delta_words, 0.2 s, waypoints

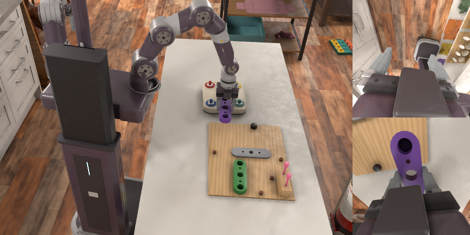R 237 1092 1372, 0 100 -1, -100 0 8, 54. L -564 932 1822, 0 100 0, 98 0 -22, 94. Base. Camera 1219, 1 64 76, 100 -1 0

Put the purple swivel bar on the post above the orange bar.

R right 8 up 14 away 60 tipaway 1 ccw 1 close 9 L right 0 B500500500
